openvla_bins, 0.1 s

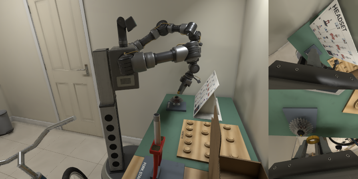R 366 15 1249, -37 85 38, -6 39 -92, 42. L 509 -240 1345, 9 94 33, 34 28 -90, 0. Base. Camera 1390, -8 -94 -33

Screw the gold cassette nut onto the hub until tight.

127 130 139 128 135 134 72 128 128 128 128 128 128 0 128 128 128
